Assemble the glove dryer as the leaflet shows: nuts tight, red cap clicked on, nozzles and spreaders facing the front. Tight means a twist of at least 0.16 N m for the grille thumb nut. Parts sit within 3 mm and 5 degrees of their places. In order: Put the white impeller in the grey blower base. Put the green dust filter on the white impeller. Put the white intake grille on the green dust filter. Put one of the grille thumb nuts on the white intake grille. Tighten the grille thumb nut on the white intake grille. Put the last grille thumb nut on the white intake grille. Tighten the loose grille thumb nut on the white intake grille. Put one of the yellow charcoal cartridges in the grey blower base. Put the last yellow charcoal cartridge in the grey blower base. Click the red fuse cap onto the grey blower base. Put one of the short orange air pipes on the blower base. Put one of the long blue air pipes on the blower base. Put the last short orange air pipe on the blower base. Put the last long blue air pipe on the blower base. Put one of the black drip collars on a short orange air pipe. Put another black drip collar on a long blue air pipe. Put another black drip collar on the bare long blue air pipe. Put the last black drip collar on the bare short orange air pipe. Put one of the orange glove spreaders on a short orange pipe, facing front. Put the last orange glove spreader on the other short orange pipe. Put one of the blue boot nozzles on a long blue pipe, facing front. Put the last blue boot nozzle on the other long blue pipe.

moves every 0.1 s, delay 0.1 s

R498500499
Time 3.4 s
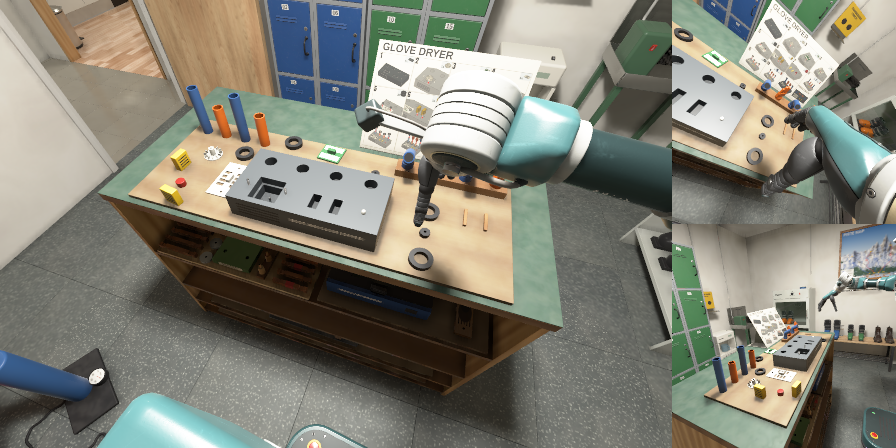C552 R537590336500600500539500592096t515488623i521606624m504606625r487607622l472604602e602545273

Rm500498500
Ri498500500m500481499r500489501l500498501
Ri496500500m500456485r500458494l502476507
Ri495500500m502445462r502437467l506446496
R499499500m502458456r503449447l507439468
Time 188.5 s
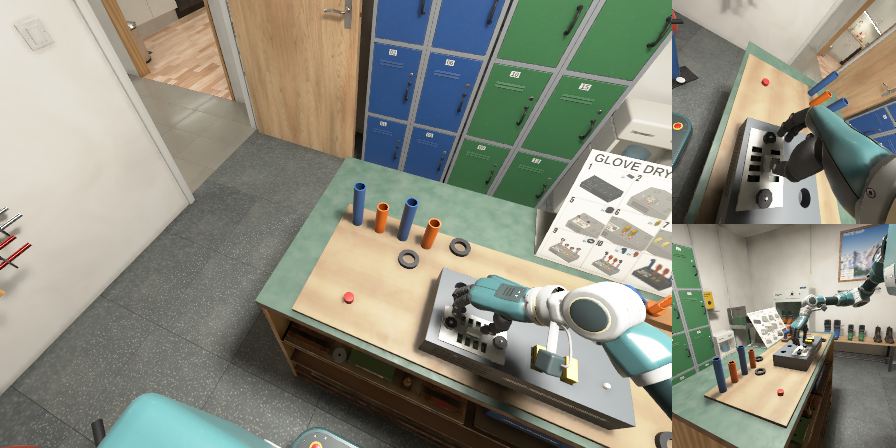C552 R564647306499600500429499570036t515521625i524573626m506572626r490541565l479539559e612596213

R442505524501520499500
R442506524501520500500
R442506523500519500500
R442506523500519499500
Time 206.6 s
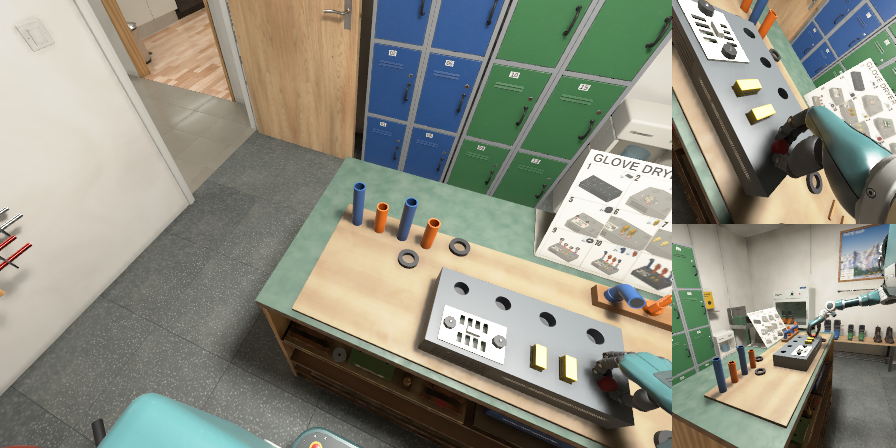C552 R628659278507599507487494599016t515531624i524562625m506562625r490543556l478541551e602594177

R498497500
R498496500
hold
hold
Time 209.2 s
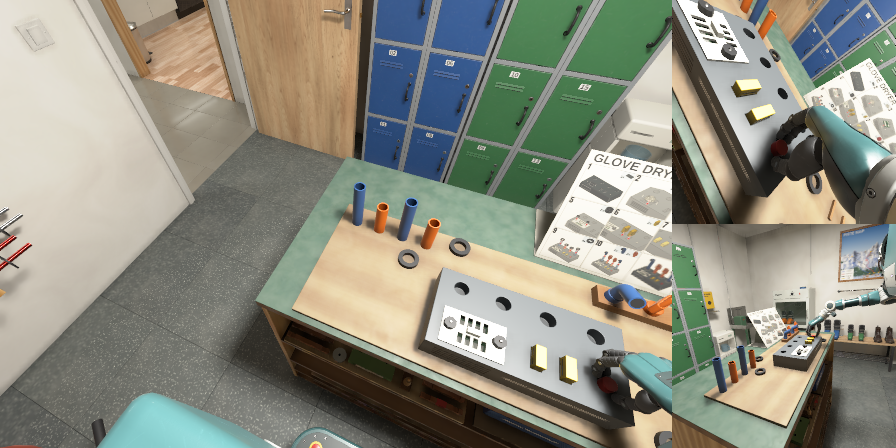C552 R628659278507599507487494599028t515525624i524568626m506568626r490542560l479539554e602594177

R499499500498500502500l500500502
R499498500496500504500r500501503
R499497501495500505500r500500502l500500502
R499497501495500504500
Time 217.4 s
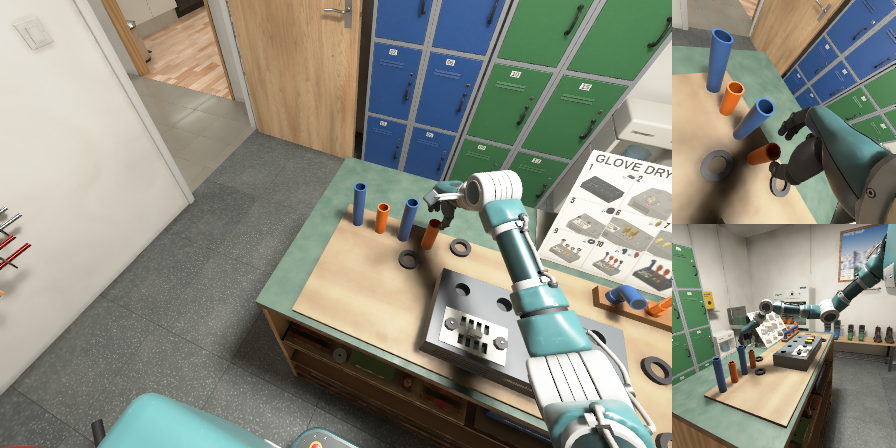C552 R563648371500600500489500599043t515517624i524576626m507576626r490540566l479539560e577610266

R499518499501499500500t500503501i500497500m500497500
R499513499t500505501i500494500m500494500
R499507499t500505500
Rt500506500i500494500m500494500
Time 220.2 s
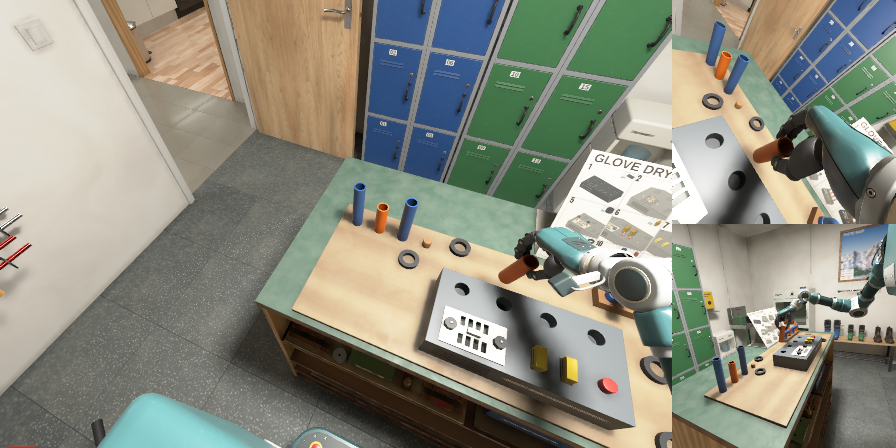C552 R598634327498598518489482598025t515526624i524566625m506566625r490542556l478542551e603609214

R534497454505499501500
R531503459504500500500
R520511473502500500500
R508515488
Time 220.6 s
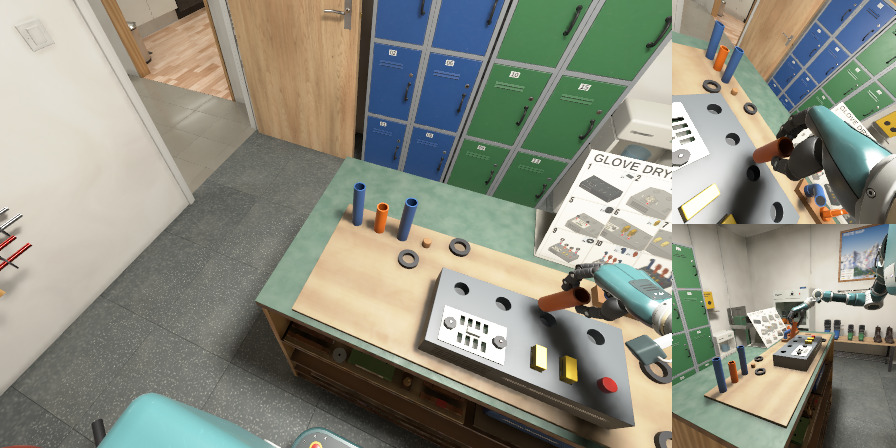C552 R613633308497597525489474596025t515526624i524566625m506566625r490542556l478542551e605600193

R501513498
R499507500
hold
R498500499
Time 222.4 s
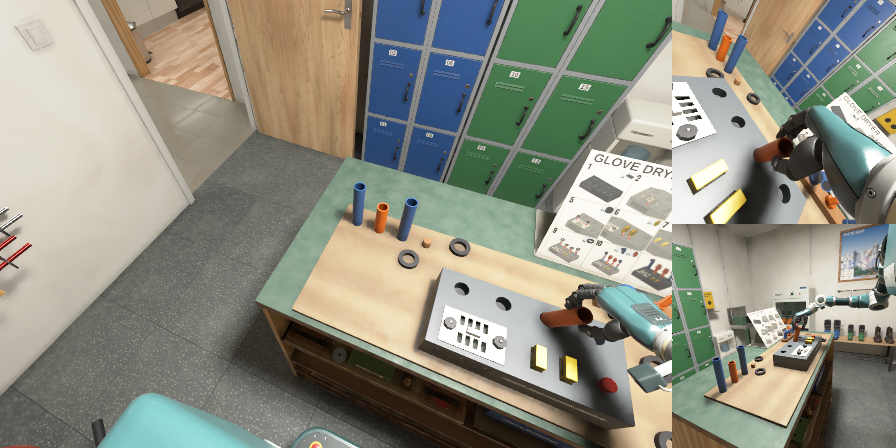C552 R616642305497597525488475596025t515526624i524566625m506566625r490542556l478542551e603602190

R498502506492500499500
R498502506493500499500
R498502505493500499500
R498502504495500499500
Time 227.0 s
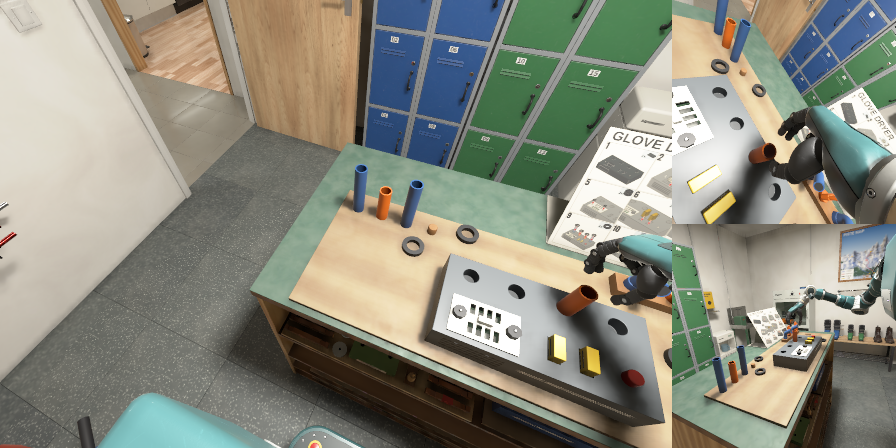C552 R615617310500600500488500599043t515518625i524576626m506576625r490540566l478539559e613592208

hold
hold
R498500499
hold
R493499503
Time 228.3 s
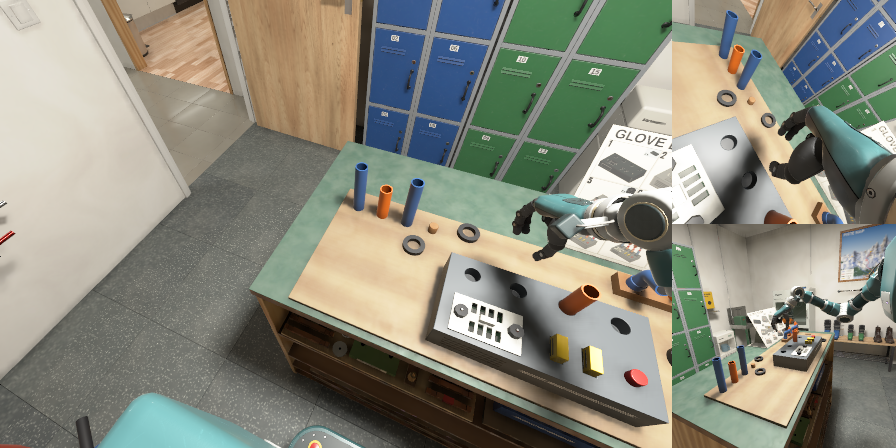C552 R587616333500600500488500599043t515518625i524576626m506576625r490540566l478539559e607601233

R447499542
R448499542
R448498542
R448498541
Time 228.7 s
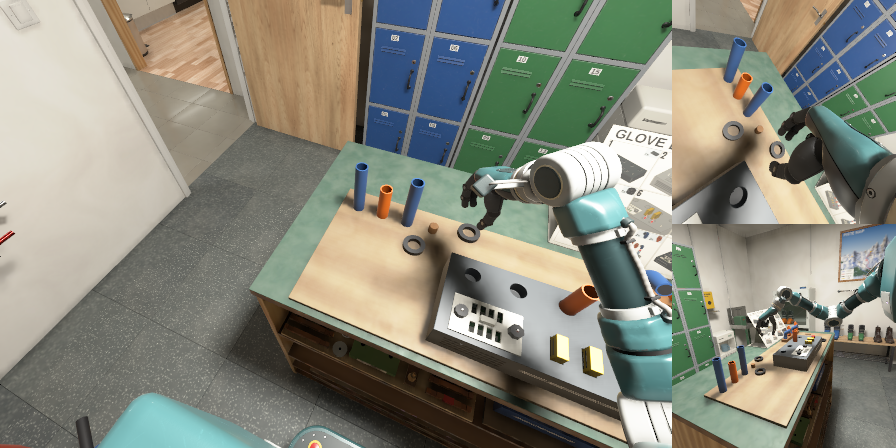C552 R566616350500600500488500599043t515518625i524576626m506576625r490540566l478539559e597603253

R447499541501500501500
R447499541
R448498542
R448498542
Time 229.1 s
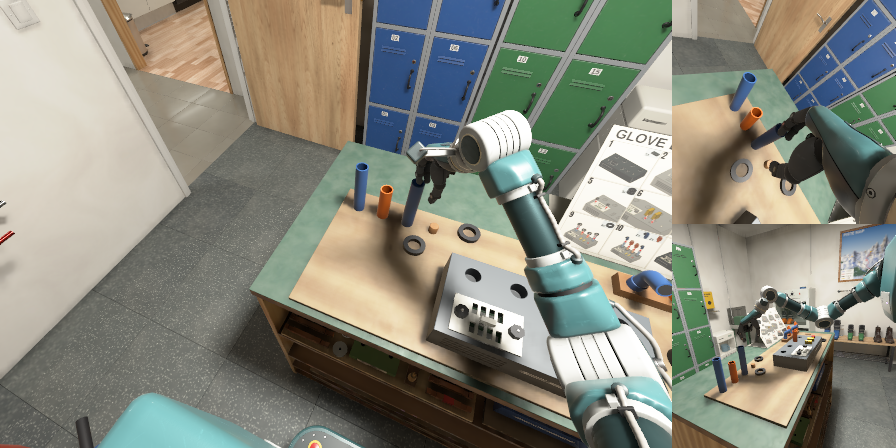C552 R545615367500600500488500599043t515518625i524576626m506576625r490540566l478539559e582601271

R448499542
R448499541e458474535
R449498539e463464533
R458501533e471462527
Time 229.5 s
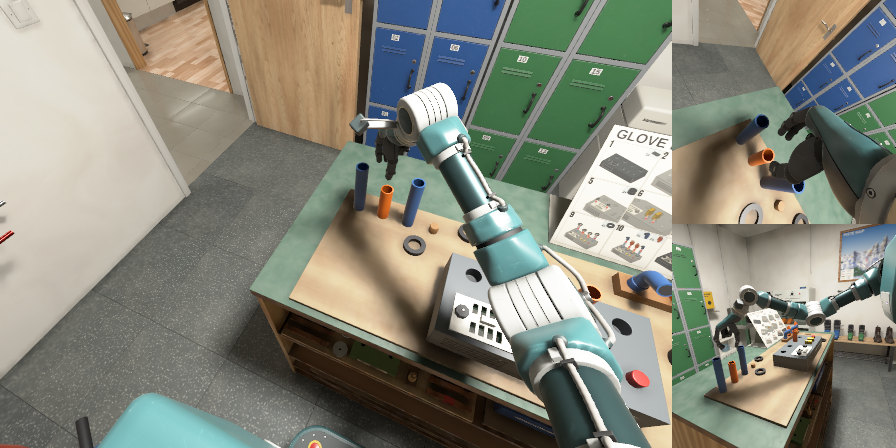C552 R525615383500600500487500599043t515518625i524576626m506576625r490540566l478539559e565592286

R474507521e482473516
R489510510500501501500e492486507
R497508502e499493503
R499503500e501495501
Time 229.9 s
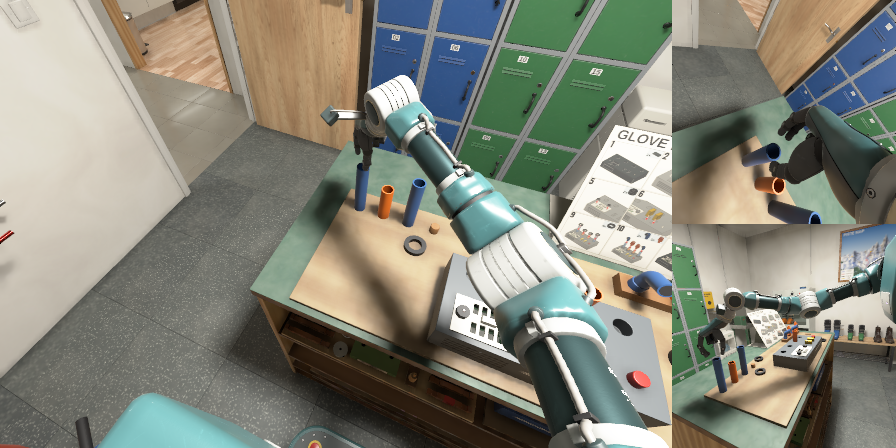C552 R515617391500600499488501599043t515518625i524576626m506576625r490540566l478539559e557581293

Re501496501
hold
Re503495500
R499500499
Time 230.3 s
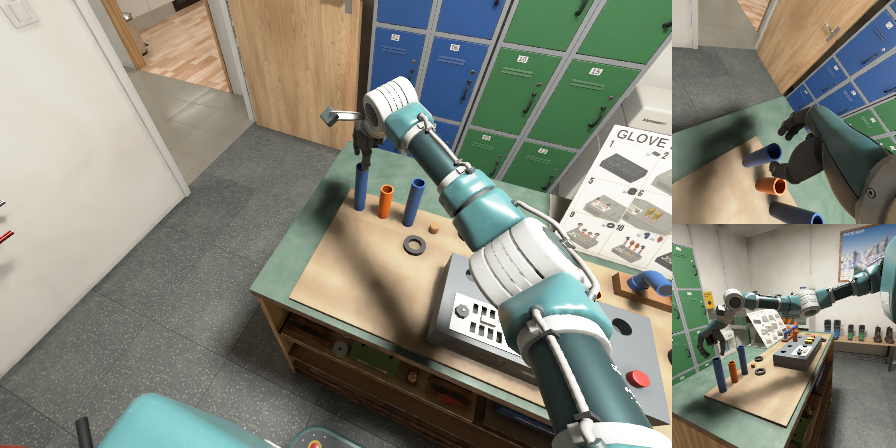C552 R515618392500600500488500599043t515518625i524576626m506576625r490540566l478539559e557580294

hold
hold
hold
R500509498e502499500
R501519498e504499499
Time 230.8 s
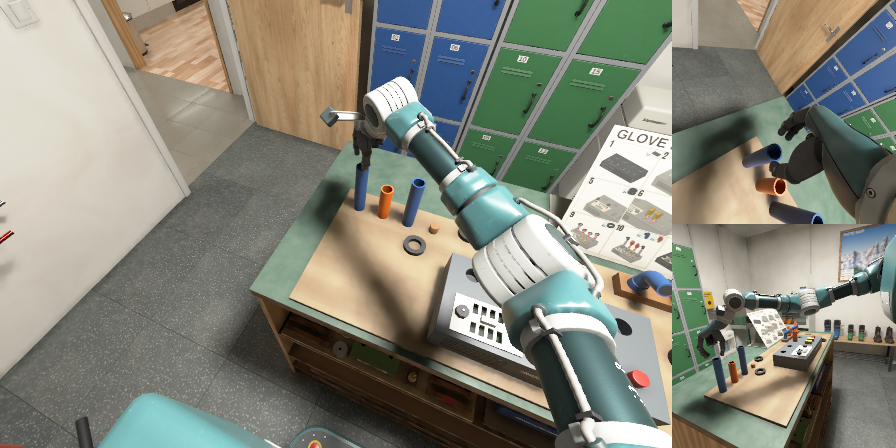C552 R515618392500600500488500599043t515518625i524576626m506576625r490540566l478539559e558579294

R502522498e504498499
R500517498501500500500t500503500i500497500m500497500e502499500
R499510498t500505500i500494500m500495500e501497501
R499506498t500505500m500495500e501496501
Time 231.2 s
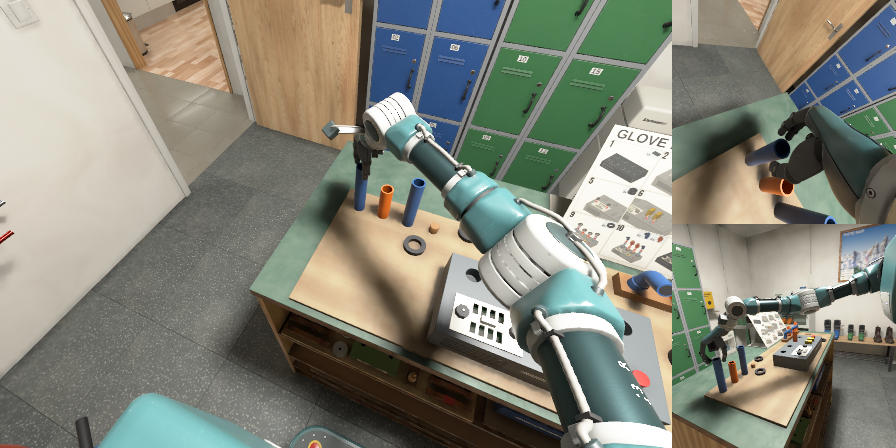C552 R515626391500600500488500599042t515518625i524575626m506575625r490540566l478539559e560578294

R500502499t500505500i500494500m500495500e500495502
Rt500505500i500494500m500495500e499496502
R500500499t500505500i500494500m500495500
Rt500500499m500495500
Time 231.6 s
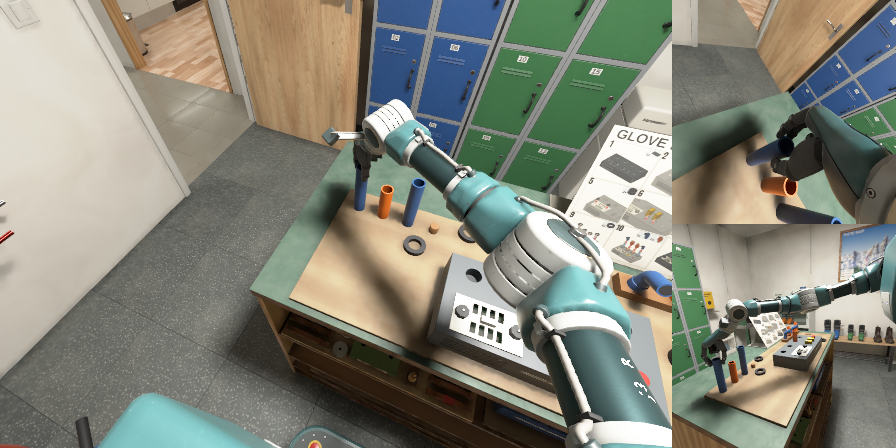C552 R515628391500600500488500599030t515524625i524568626m506569625r490540566l478539559e561577294

Rt500503499i499498499m500499499
Rt501508498i499497499m500498499r500500499l501500499
Rt501515497i499495498m500497498r500500497l501500497
Rt501516497i499493498m500495498
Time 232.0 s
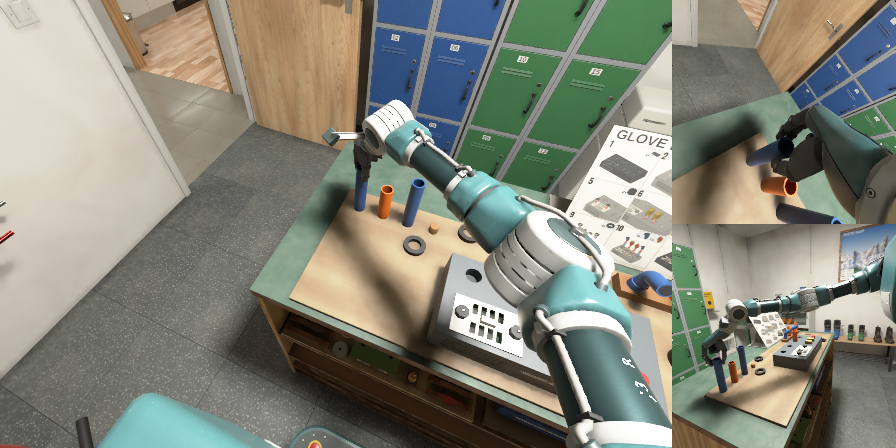C552 R515628391500600500488500599027t515524624i524566626m506566625r490540566l478539559e561577294

Rt501514497m500494498r500500497
Rr500500497l501500498
R500499498l501501498
Rr500500497l500501498
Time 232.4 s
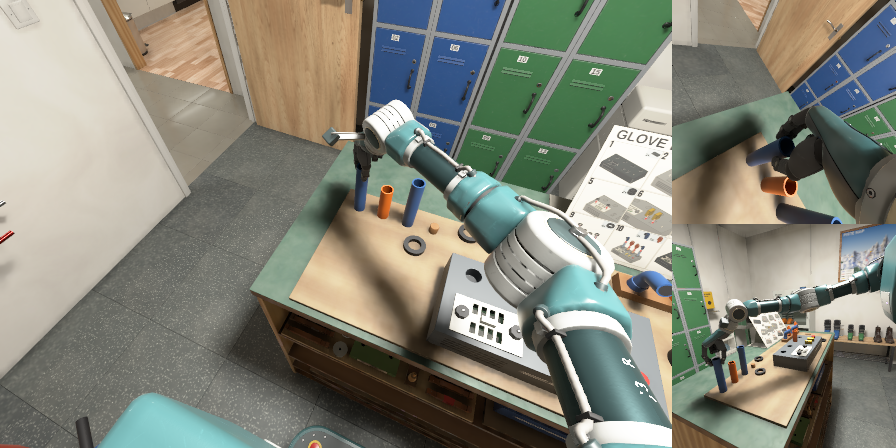C552 R515628391500600500488500599025t515526624i524566625m507567625r490540563l479539556e561577294

Rr500500497l500500498
hold
Rr500501497l500501498
R499493499
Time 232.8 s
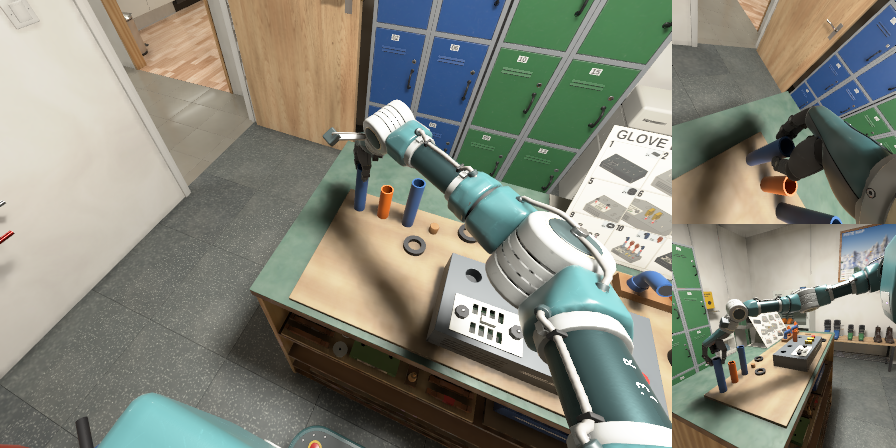C552 R516628391500600500488500599025t515526624i524566625m507567625r490540559l479540553e561577294

R499482499e503484504
R499470499r500501499l500501499e506472506
R499462498e506468506
R500460497e506472503
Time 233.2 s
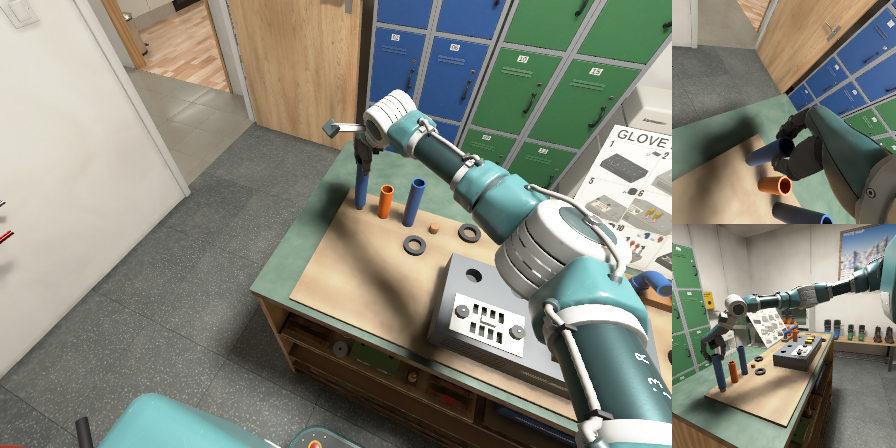C552 R515622391500600501488499599025t515526624i524566625m507567625r490541557l478541552e563571295

R501460495r499501499e506481501
R505462491500501500500
R509465486501502500500
R517471477503502500500
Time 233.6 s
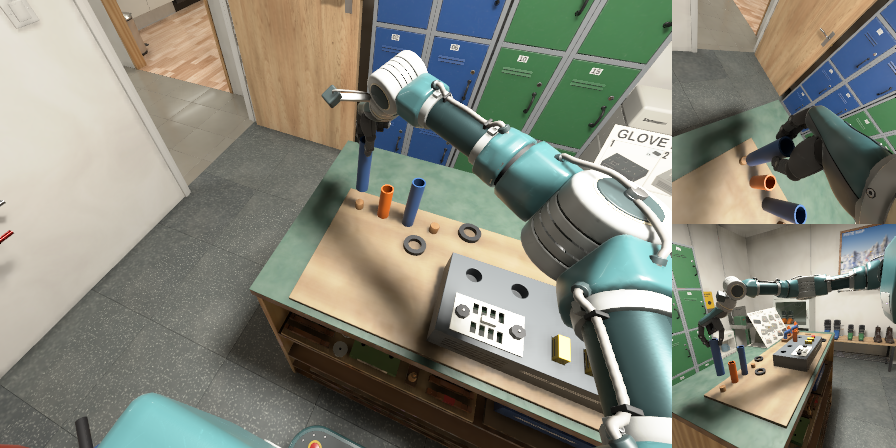C552 R516606390500600501488499599025t515526624i524566625m507567625r490542556l478542551e567562295

R525478466504503500500
R533487456504504500500
R536496451504505500500
R537503449504505500500e550508461
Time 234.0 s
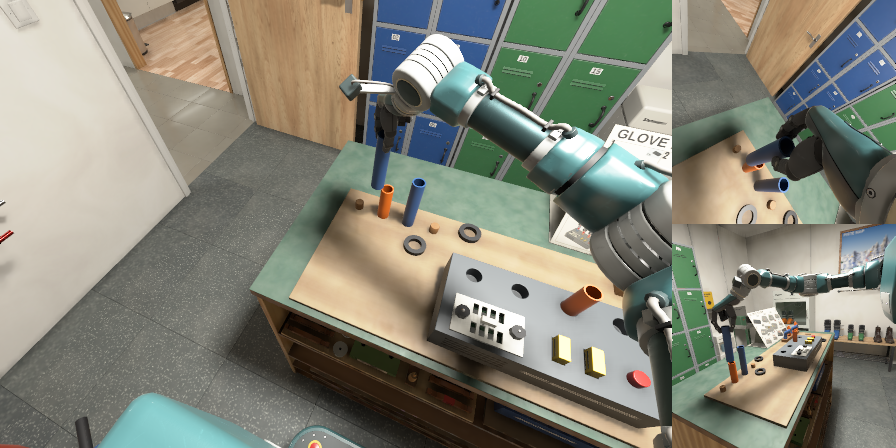C552 R526596378500600506493494600025t515526624i524566625m507567625r490542556l478542551e584559287

R537505449504505500500e547507457
R537505449504505499500e544505454
R537507449504505499500e540506451
R537506449504505499500
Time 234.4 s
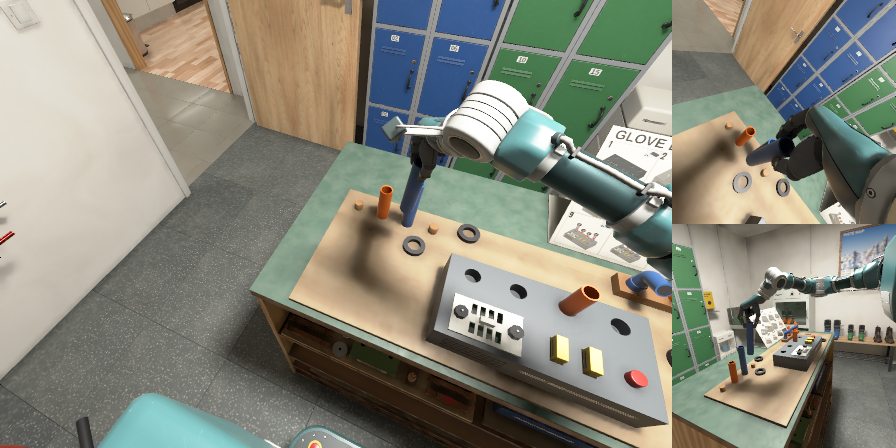C552 R542598358501599513500487599025t515526624i524566625m507567625r490542556l478542551e603563270

R537505450505505500500
R537505450505505500500
R537505449504505500500
R535507451504505500500
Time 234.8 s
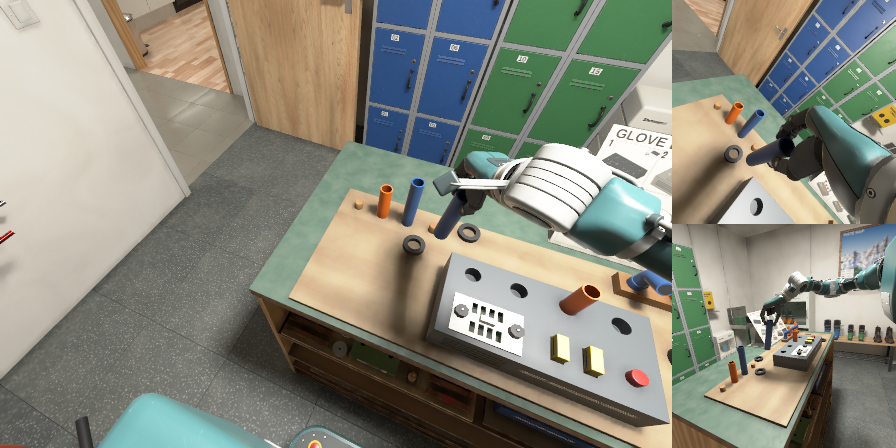C552 R557600339502598521507479598025t515526624i524566625m507567625r490542556l478542551e617565248

R532511455504505499500e515497434
R524516466503503499500e508496448
R512519481
R503516494500501500500
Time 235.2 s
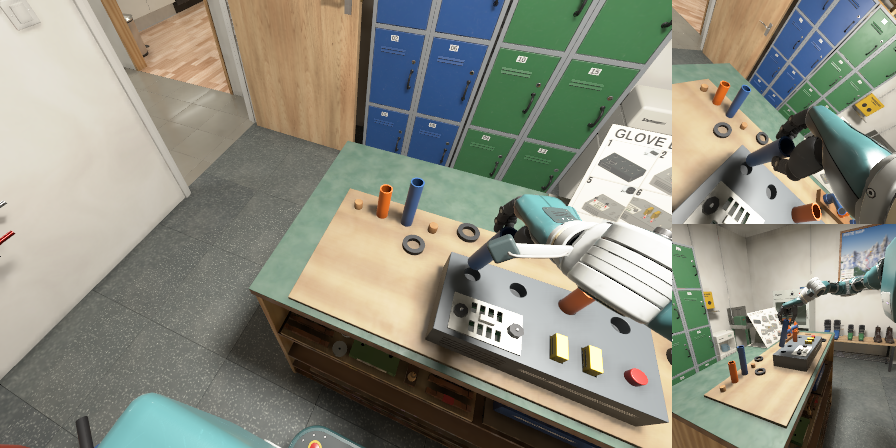C552 R571604322504596526513473596025t515526624i524566625m507567625r490542556l478542551e623565224

R500510500
R499504500
hold
hold
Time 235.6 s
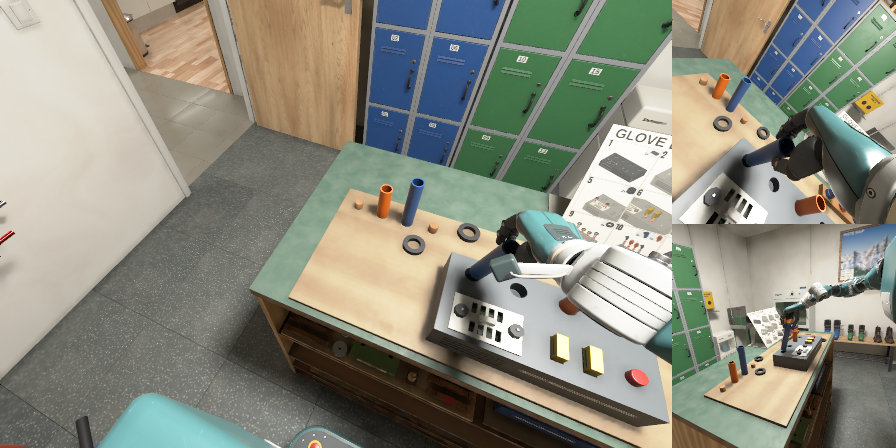C552 R572609320504596526514474595025t515526624i524566625m507567625r490542556l478542551e623566221

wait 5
R498500500
hold
hold
R498499500
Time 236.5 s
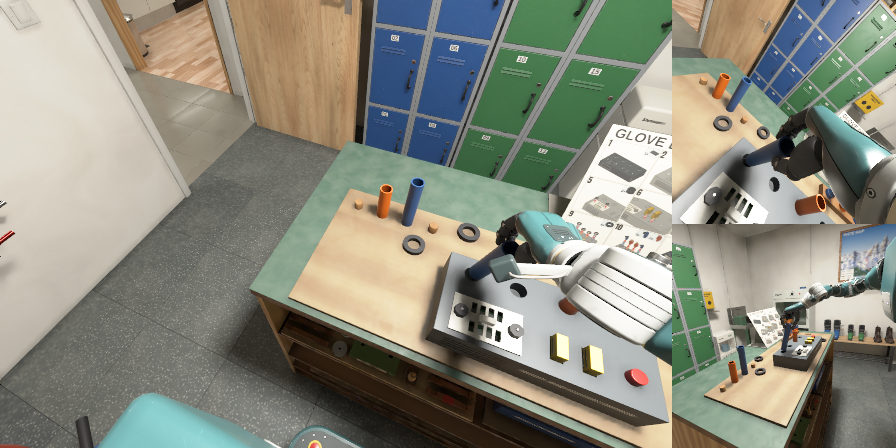C552 R572609320504596526514474595025t515526624i524566625m507567625r490542556l478542551e623566221

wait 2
R497500500
R496500502t503513497m499493498r500501500
R495501503499499500500
R496501502
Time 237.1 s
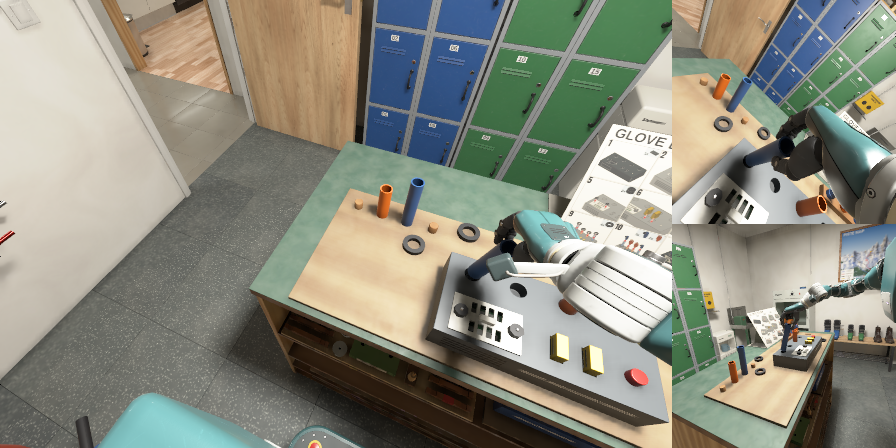C552 R572609321504596526514474595025t516526624i524566625m506566625r490543556l478542551e623566222

R497501500500500500500
R498502499
R498504498t500513497m500495498
R498504497
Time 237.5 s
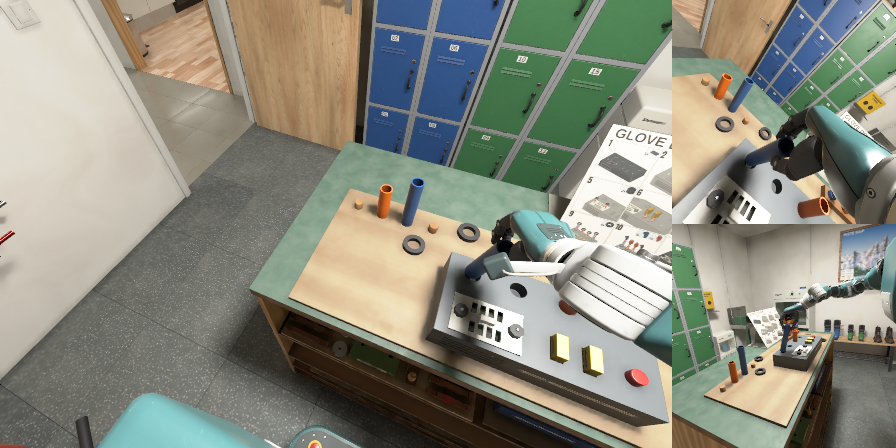C552 R571610321504597526513474596025t516526624i524566625m506566625r490543556l478542551e622567223

R499502496
R499501499498500500500
R499502503496500501500
R499502507494500501500
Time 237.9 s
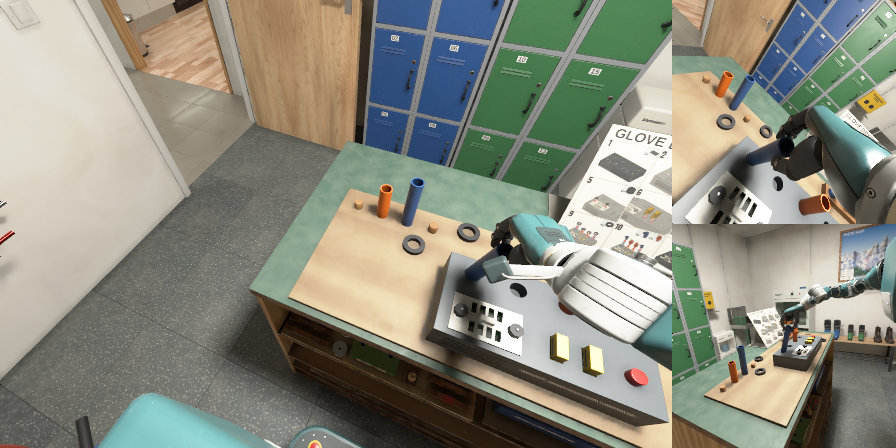C552 R571611321503597524514476596025t516526624i524566625m506566625r490543556l478542551e622567222

R500501507494500501500
R499500506495500500500
R499500505496500500500
R499500506496500501500
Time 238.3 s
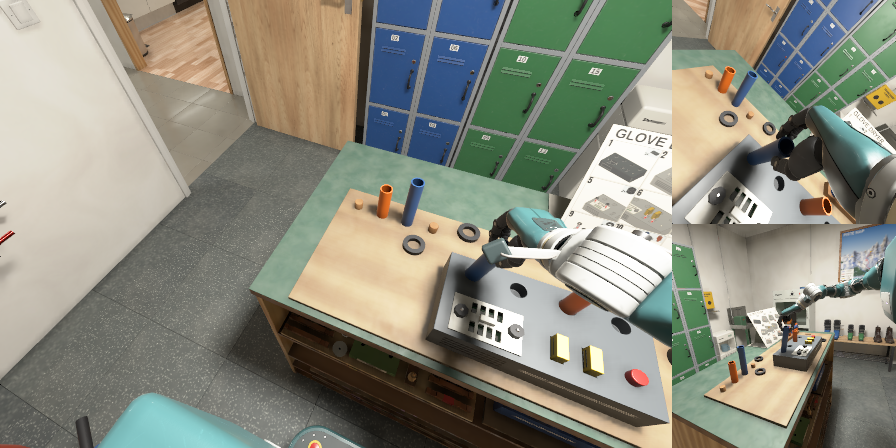C552 R571612323502599517514483598025t516526624i524566625m506566625r490543556l478542551e622567227

R500501506495500501500
R500501505495500500500
hold
R498499501t500513497
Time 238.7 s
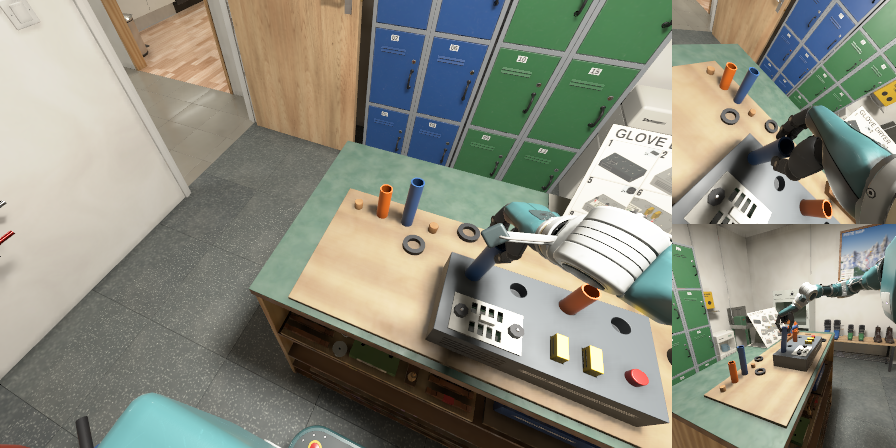C552 R572613325502599510514490598025t516526624i524566625m506566625r490543556l478542551e621566231

hold
hold
R500502505497500501500
R500505510493500502500
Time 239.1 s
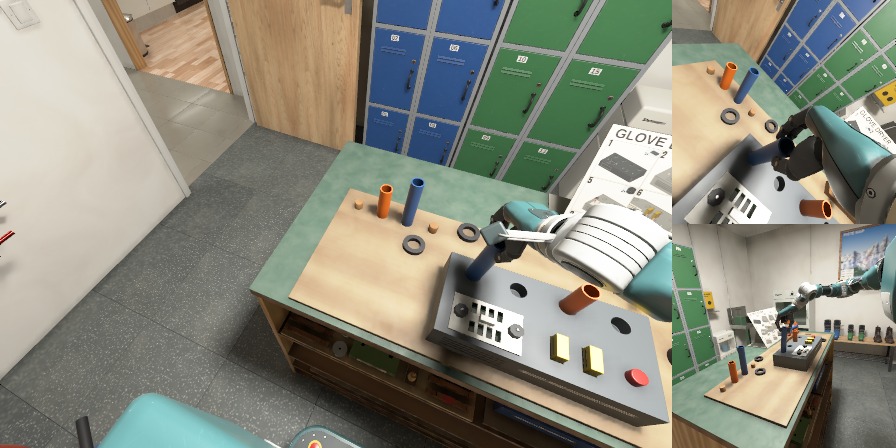C552 R572613326502599510514490599025t515526624i524566625m506566625r490543556l478542551e621566231

R500509511492500501500
R499512508494500501500
R499509504497500500500
R499504500499500500500
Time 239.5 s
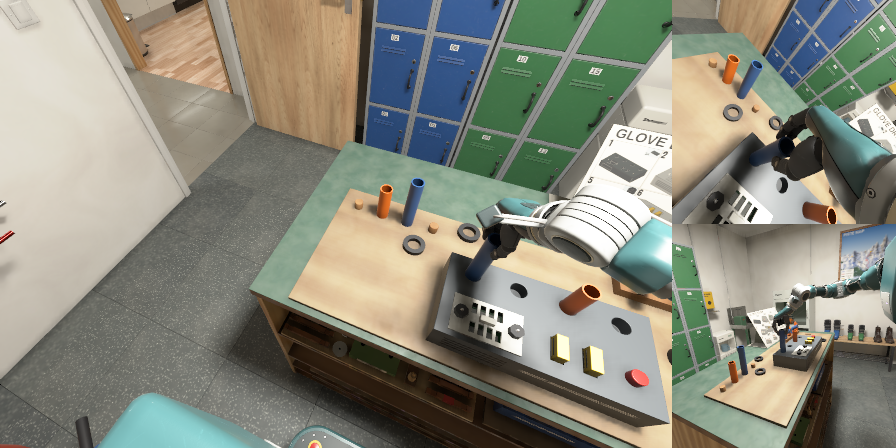C552 R572617329500600500514500599025t515526624i524566625m506566625r490543556l478542551e620567237

hold
R498499499
hold
Rt500507498i500496499m500497499
Rt500501500i500499500m500499500
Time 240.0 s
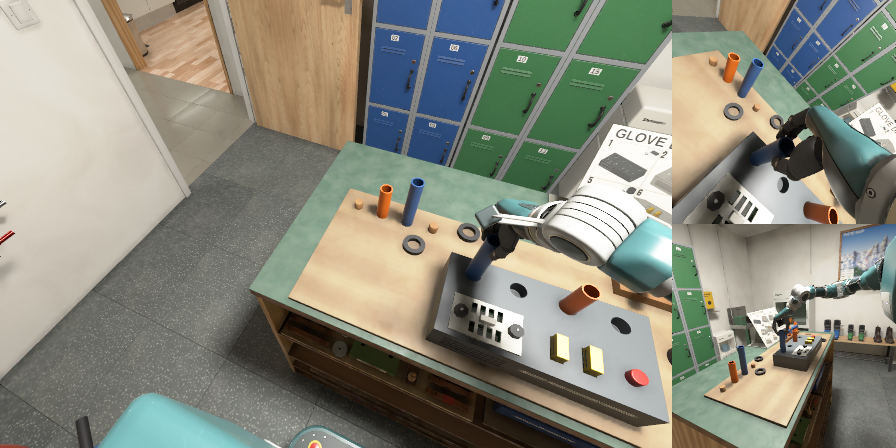C552 R572617329500600500514500599025t515526624i524566625m506566625r490543556l478542551e620567238

R499498500t500499500i500501500m500501500
Rt500499500i500502500m500502500
R499498499t500499500i500503500m500503500
R498498499t500498500i500503500m500503500
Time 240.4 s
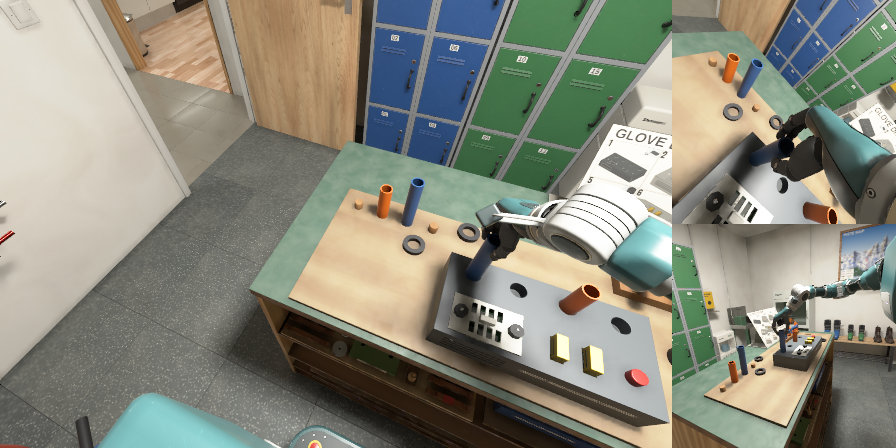C552 R572617330500600500514500599029t514524625i524568625m506568625r490543556l478542551e620567238

R498493499t500493500i500508500m500507500r500499502l500499501
R498483499t501494500r500498506l501498505e501489501
R496474503r500499504l500499503
R491471509r500497504l501499505
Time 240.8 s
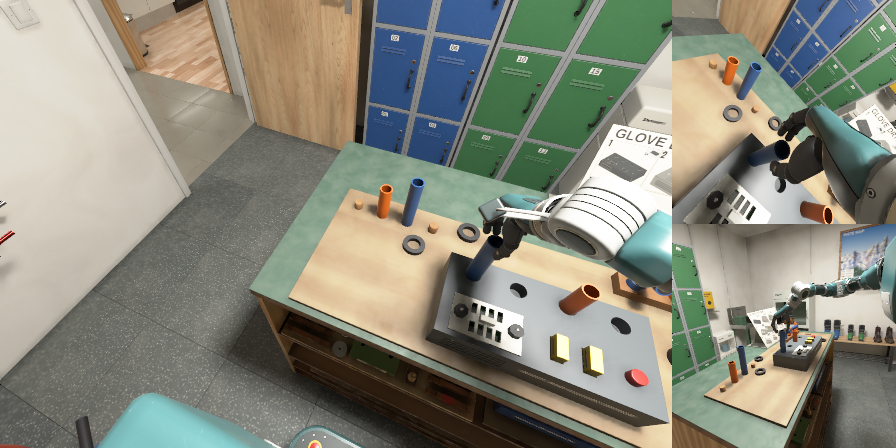C552 R572612329500600500514500599042t515518625i524575626m506575625r490541560l478540554e620566238

R483480520r500498504l500499504
R474494533
R467506543
R464511547r500501502l501500501
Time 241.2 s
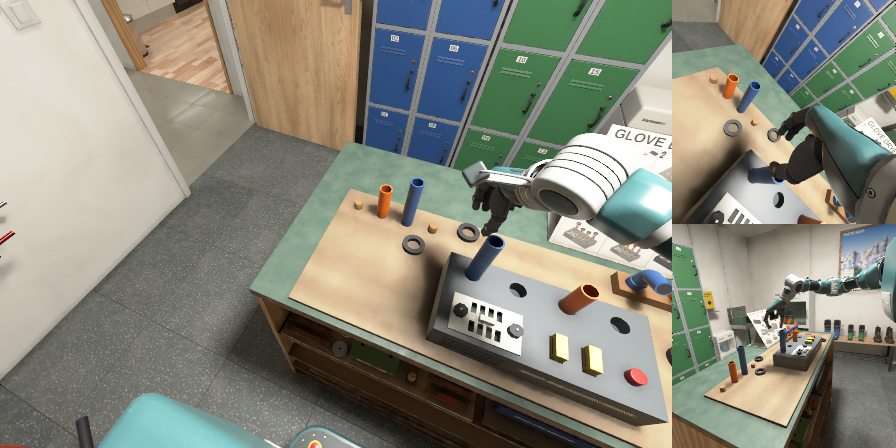C552 R565607340500600500514500599043t515517625i524576626m506576625r490539564l478539559e617563248

R464511547e470506548
R464511547e467503546
R463511547
R463511547
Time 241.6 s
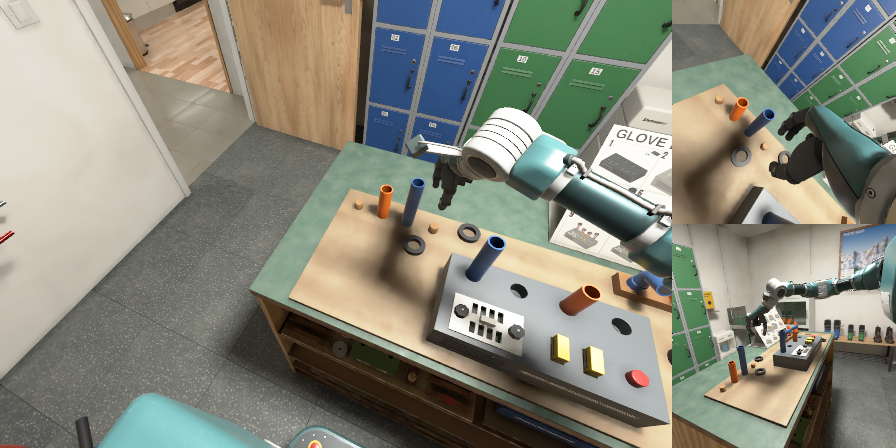C552 R550611358500600499514501599043t515517625i524576626m506576625r490540566l479539559e605565268

R464512547
R464513547501500500500
R468518542
R475528532e460510522
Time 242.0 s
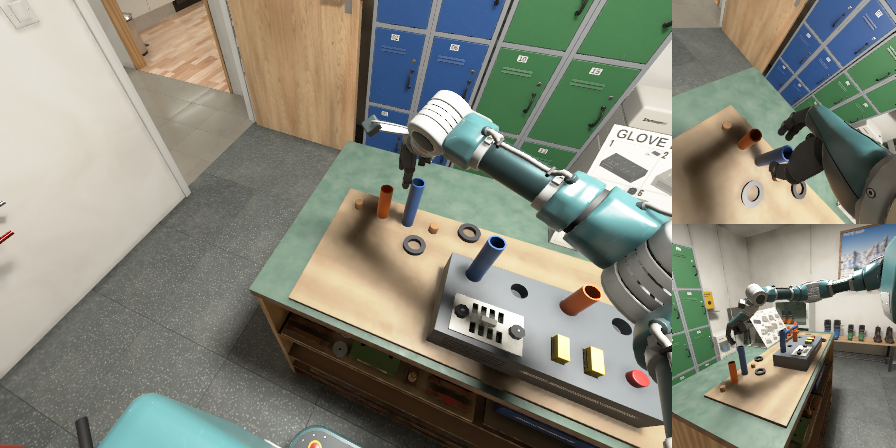C552 R538615375500600499514501599043t515517625i524576626m506576625r490540566l479539559e587568284

R485534519
R493530508
R499521501
R500510499
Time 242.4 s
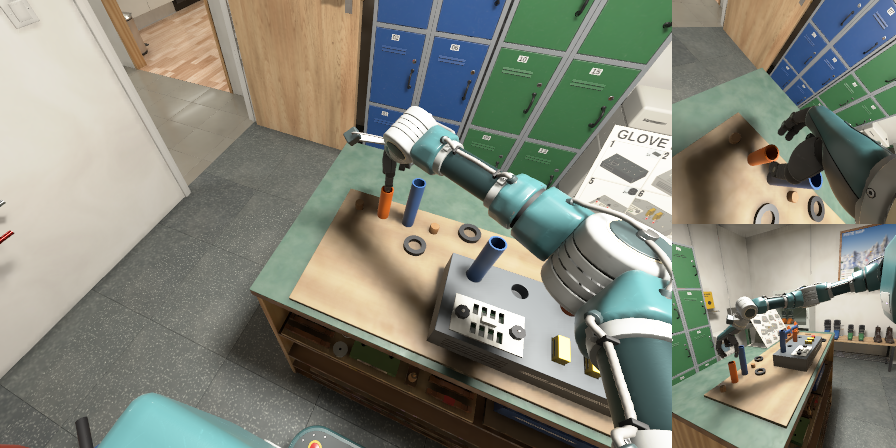C552 R531628384500600499514501599043t515517625i524576626m506576625r490540566l479539559e575573290

R500504499
hold
hold
R499500499
hold
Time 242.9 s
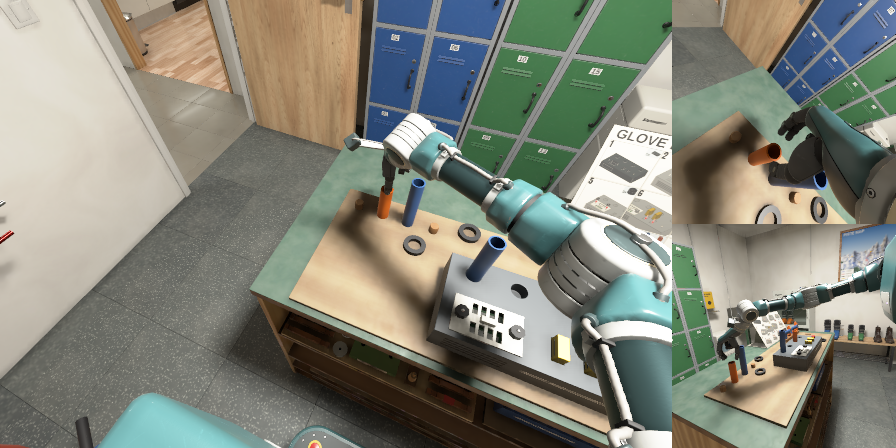C552 R531630384500600500514500599043t515517625i524576626m506576625r490540566l479539559e574574290

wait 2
R499510499
R499519499
R500523499
R499518499t500503500i500497500m500497500
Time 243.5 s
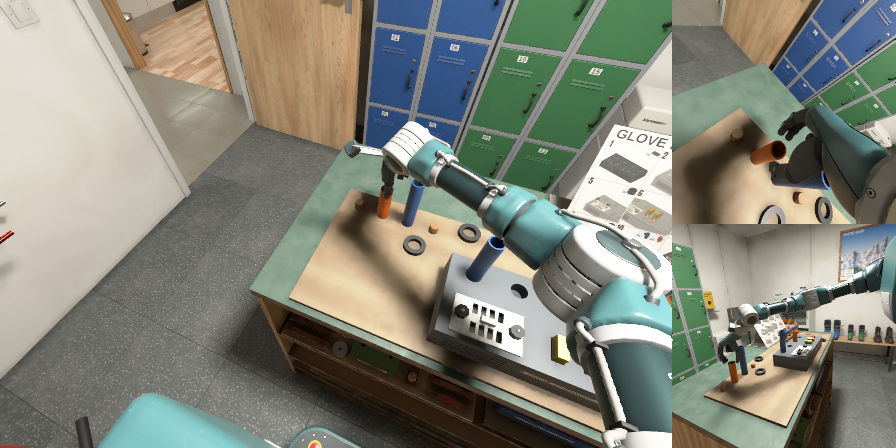C552 R531635384500600500514500599043t515517625i524576626m506576625r490540566l479539559e574576289

R500512499t500506500i500494500m500495500
R499506499m500495500
R499502499t500505500i500494500m500495500
R499501499t500505500i500494500m500495500
